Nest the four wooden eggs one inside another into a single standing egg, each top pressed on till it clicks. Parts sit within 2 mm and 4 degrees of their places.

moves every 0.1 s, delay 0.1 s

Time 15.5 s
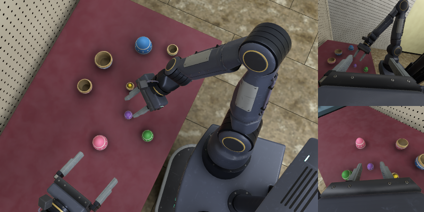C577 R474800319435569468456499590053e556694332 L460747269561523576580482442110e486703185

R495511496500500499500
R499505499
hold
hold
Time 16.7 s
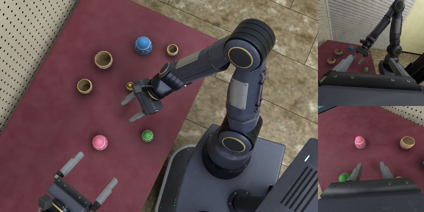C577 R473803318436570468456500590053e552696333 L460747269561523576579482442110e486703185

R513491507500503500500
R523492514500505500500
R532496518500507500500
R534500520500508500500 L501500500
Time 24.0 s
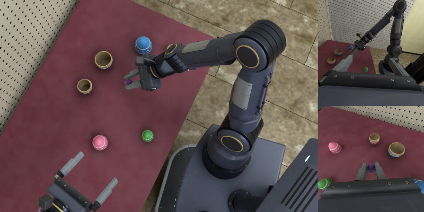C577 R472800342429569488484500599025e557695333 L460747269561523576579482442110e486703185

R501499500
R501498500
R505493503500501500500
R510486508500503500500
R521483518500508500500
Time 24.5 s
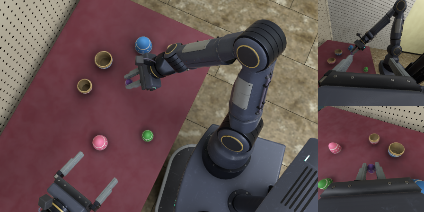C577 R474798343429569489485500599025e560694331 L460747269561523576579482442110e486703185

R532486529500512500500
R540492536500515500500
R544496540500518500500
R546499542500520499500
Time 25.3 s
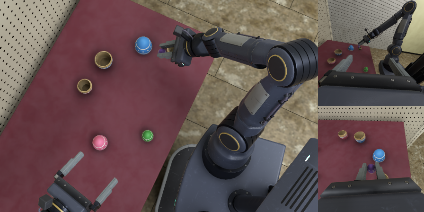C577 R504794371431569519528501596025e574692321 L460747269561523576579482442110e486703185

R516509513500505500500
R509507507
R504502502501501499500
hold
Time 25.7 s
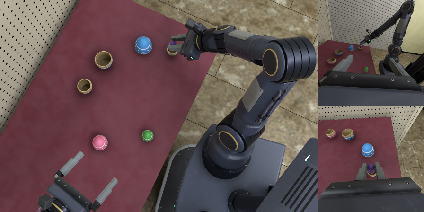C577 R510797377432570524534501594025e571692323 L460747269561523576580482442110e486703185

hold
hold
hold
R500500499
hold
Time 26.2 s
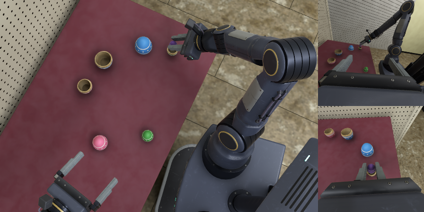C577 R510797377433570524534500594025e572692323 L460747269561523576579482442110e486703185

hold
hold
R501504498500500501500
R501510498
R501514499
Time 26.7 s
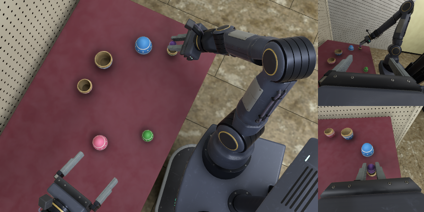C577 R510798376432569524534500594025e570692325 L460747269561523576580482442110e486703185

R501515500
R501513500
R501510500
R501506500
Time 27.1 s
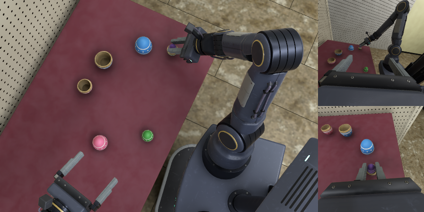C577 R510804376432569524534500594025e564694330 L460747269561523576580482442110e486703185

R501504499
hold
R500500499
hold
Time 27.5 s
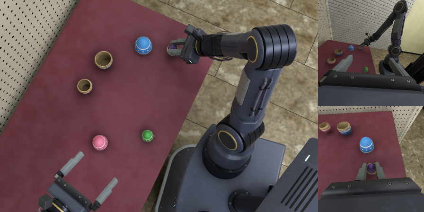C577 R510806376432569524534500594025e563694331 L460747269561523576579482442110e486703185

hold
R501499500500500500528
hold
R501498500
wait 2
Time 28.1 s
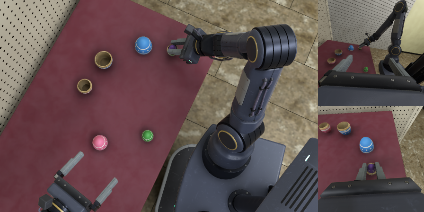C577 R510806377432570524534500594038e563694331 L460747269561523576579482442110e486703185

hold
hold
hold
R500490496500497500511
R498480490500494500500
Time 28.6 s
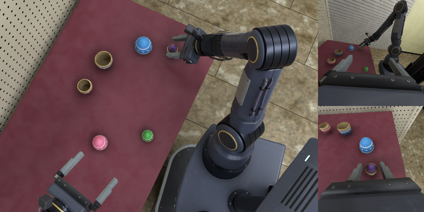C577 R510805376432570524533500594053e564694330 L460747269561523576579482442110e486703185

R494474476500490500500
R490475462500486500500
R488482454500482500500
R487490451500480500500
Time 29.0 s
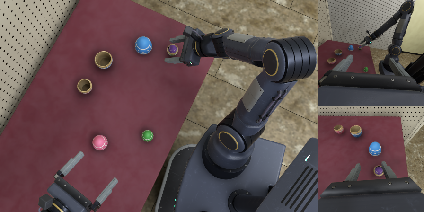C577 R507796366429570513518500598064e576691319 L460747269561523576579482442110e486703185

R487496452499479501500
R489498453499480501500
R490499455500480500500
R490499456500480500500
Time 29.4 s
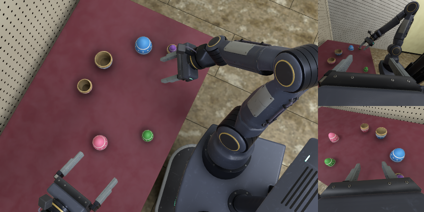C577 R501794346428569492490500599064e578692318 L460747269561523576579482442110e485703185

R490499456500479501500
R490500456500479501500
R491499456500480500500
R490499454500480500500
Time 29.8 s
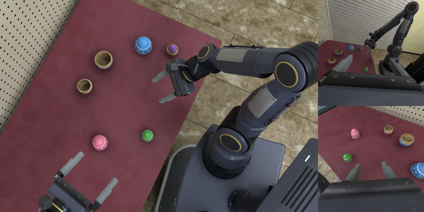C577 R497794329433569472462500592064e577692320 L460747269561523576579482442110e485703185

R490501451499480500500
R489503450499480500500
R490507455500483500500
R492511460500486501500
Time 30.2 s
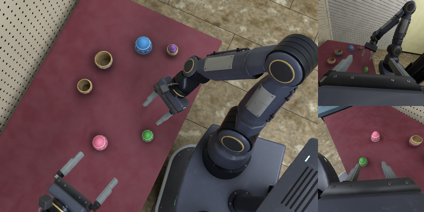C577 R492795309444569455437500578064e570692325 L460747269561523576580482442110e486703185

R495514474500491501500
R498513486500495500500
R500508494
R501502498500499501500
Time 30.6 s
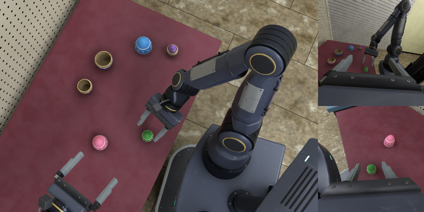C577 R490801299450569449428500570064e560693329 L460747269561523576580482442110e486703185

R501500500
hold
hold
hold
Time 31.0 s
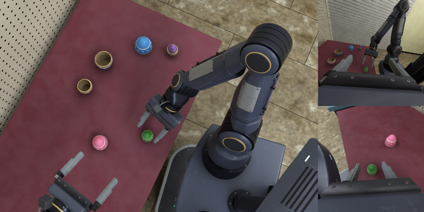C577 R490801299449569448428500570064e560693330 L460747269561523576579482442110e486703185

hold
R501499500
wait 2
R498510498
R496520496499500499491
R497523496
R500518499500500500500
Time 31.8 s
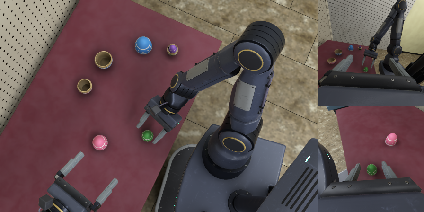C577 R489806298450569448428501570064e551696334 L460747269561523576580482442110e486703185

R502512499
R501508500
R501504500
hold
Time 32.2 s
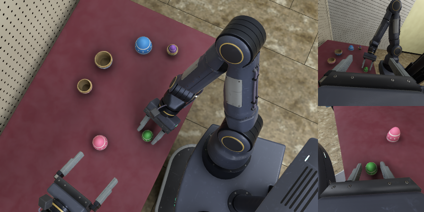C577 R489811298450569448428500570055e546698337 L460747269561523576580482442110e486703185

hold
R501499499500500500460
R500499499500500500460
R500499500500500500460
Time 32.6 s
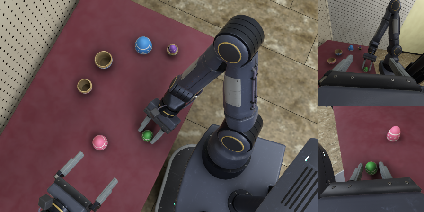C577 R489811298450569448428501570037e546698337 L460747269561523576579482442110e486703185

hold
hold
hold
R501489500500503500500
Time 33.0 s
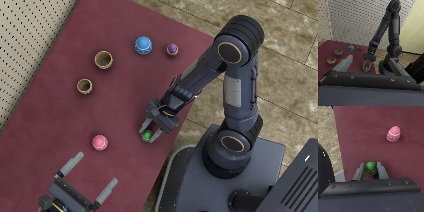C577 R489811298450569448428501570037e546698337 L460747269561523576579482442110e486703185

R501477503500506500500
R504464511500510500500
R506458522500514500500
R509463535500517500500
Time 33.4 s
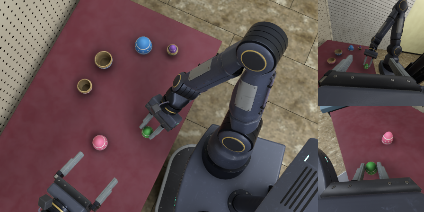C577 R490799303443569455438500579037e566693327 L460747269561523576579482442110e486703185

R511474543500519500500
R512486548500520500500
R512493548500521500500
R513498547500521500500
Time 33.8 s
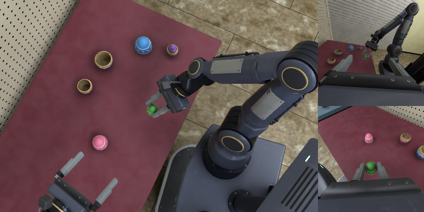C577 R495791324432569475466501594037e581692317 L460747269561523576579482442110e485703185

R514499547500521500500
R514500546500520500500
R514500548500521500500
R514500548500521500500
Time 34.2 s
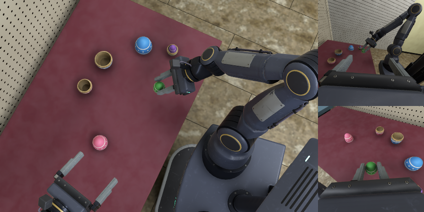C577 R500791341428569492491501600037e583692314 L460747269561523576579482442110e485703185

R515500549500521499500
R516500552501520499500
R517502555501520500500
R516505550500517500500
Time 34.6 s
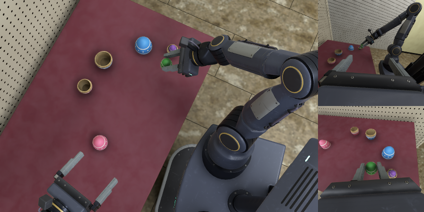C577 R506792363429569513519501598037e580691316 L460747269561523576580482442110e485703185

R514507542500513500500
R510509528501509500500
R507510517501506500500
R504507507
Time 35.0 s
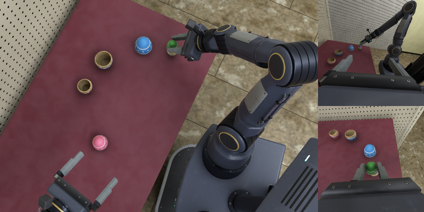C577 R510796376432569524533501594037e573692322 L460747269561523576580482442110e486703185

hold
hold
hold
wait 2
R500500498
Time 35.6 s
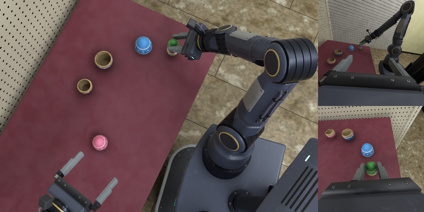C577 R511796376432569524534501594037e572692323 L460747269561523576579482442110e486703185

hold
hold
hold
R501508500
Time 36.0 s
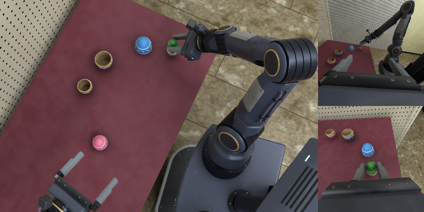C577 R510797376432569524534501594037e572692323 L460747269561523576579482442110e486703185

R500516501
R500518501
R501512500
R502507499
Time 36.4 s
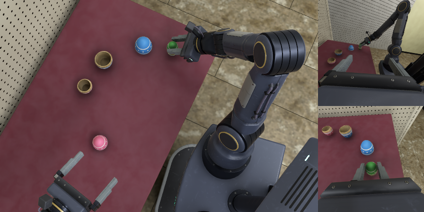C577 R510803377432569524534501594037e566693329 L460747269561523576580482442110e485703185

R501505499
R500504499
R501504499
R501502499
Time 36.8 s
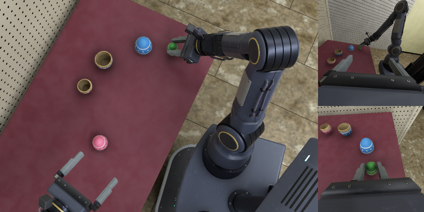C577 R510805376432569524534501594037e564694331 L460747269561523576580482442110e486703185

hold
hold
R501502500
R501504500
R501506500
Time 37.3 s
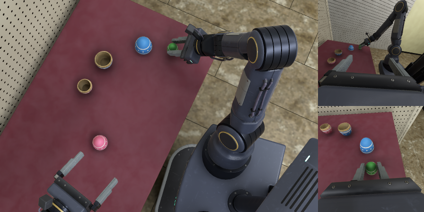C577 R510805376431569524534501594037e563694331 L460747269561523576579482442110e486703185

R501507500
R501507499
R501506499
R501500500
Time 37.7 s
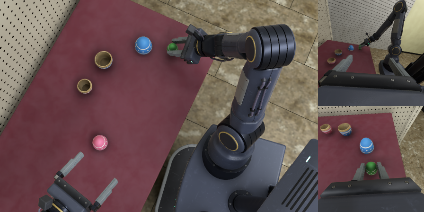C577 R510805376431568525534500594037e562694332 L460747269561523576580482442110e485703185

R501493499
R500482499
R500474499
R501480500
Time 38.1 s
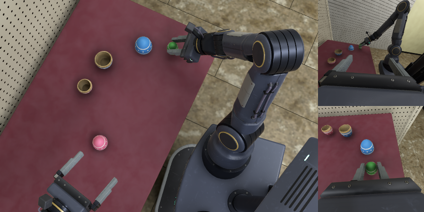C577 R510800376432569524534500594037e569692325 L460747269561523576579482442110e486703185

hold
hold
hold
hold
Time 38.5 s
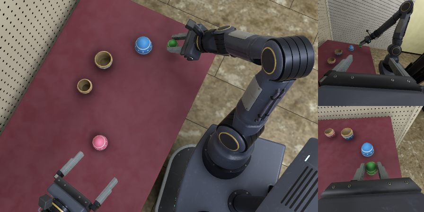C577 R510798377432569524534501594037e571692324 L460747269561523576579482442110e485703185

hold
R502499499
hold
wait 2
R497490498500499500500
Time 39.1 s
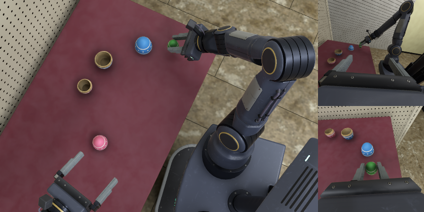C577 R510798376432569524534501594037e571692324 L460747269561523576579482442110e486703185

R491481495500497500500
R477477489500495500500
R463481483500494501500
R452488478500492501500
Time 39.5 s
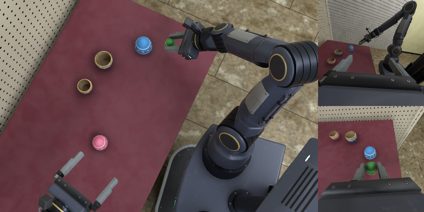C577 R504791374431569521529501596037e576692320 L461747269561523576579482442110e485703185

R447493474500490500500
R446496474500488500500
R447497474500488501500
R448498474500488501500
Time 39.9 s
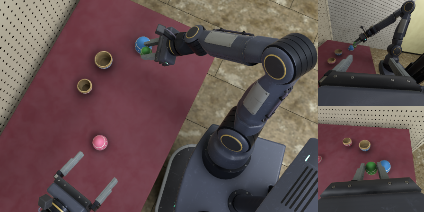C577 R482789364429569510515501599037e567693326 L460747269561523576580482442110e486703185

R447499474500488501500
R448499475500488500500
R447499474500488500500
R447499474500489501500
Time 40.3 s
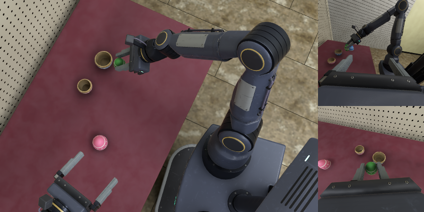C577 R460789353428569498498501600037e552695332 L460747269561523576580482442110e486703185

R450501476500491501500
R454504478500492501500
R462507482500494500500
R476509488500496500500
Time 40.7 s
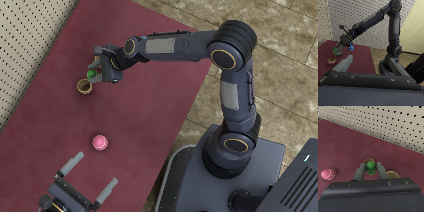C577 R439790344429569488485501599037e537699334 L460747269561523576580482442110e486703185

R487510493
R495507498
hold
hold
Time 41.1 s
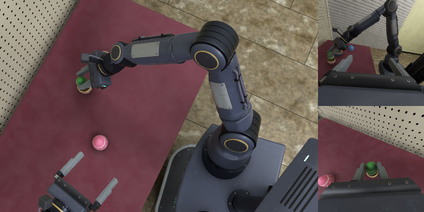C577 R434794342429569487482501598037e532701335 L460747269561523576580482442110e486703185

hold
R501508499
R501516499
R501519500
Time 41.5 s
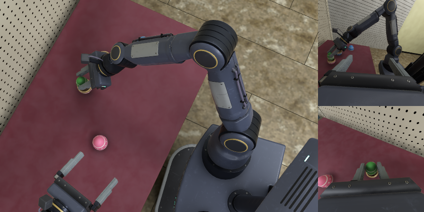C577 R434797341429569487483501598037e531703337 L460747269561523576580482442110e486703185

R501515500
R502512499
R502510500
R501507500
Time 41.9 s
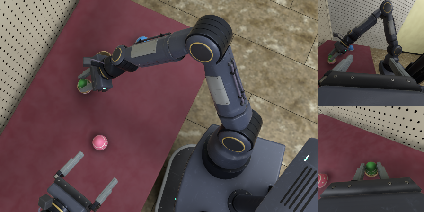C577 R434803342429569487483501598037e530706342 L460747269561523576580482442110e486703185

R501504499
R501502499
R501500499
hold
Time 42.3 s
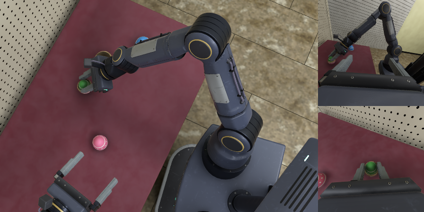C577 R434804341429569487483501598037e530707343 L460747269561523576580482442110e486703185

hold
R500499500501500500528
hold
hold
hold
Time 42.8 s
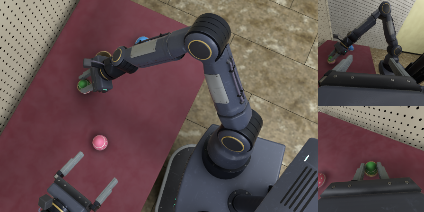C577 R434804342429569487483500598037e530707342 L460747269561523576579482442110e486703185

hold
R501498499
hold
hold
R501500500
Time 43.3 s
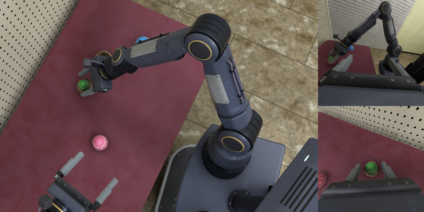C577 R434804341429569487483500598065e530707342 L460747269561523576579482442110e486703185

hold
hold
hold
R502489498500498501511
R503479494500497501500
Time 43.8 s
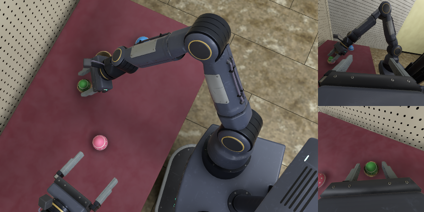C577 R434803341429569487482500598065e530706342 L460747269561523576579482442110e486703185

R506470483500494501500
R510469470499492500500
R514474459499489501500
R517483451500488501500
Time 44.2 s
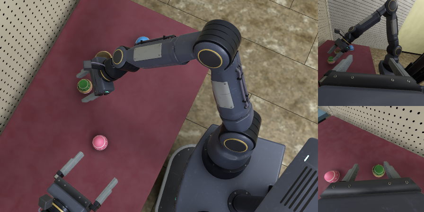C577 R437791331430568478471501596076e536699334 L460747269561523576579482442110e486703185

R519492446500486501500
R519497446500486501500
R519503446499487501500
R518507448499488501500
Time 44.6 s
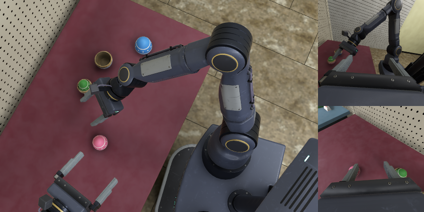C577 R444790309434567465453500589076e541697332 L460747269561523576579482442110e486703185

R516514456499490501500
R513519466500492501500
R508520480500494501500
R504516490
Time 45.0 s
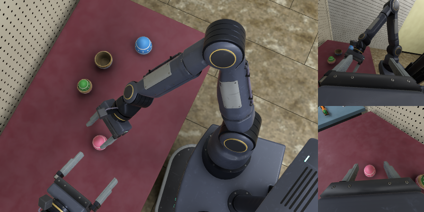C577 R449797294438566458443500582076e537701337 L460747269561523576580482442110e486703185

R502509497
hold
hold
hold
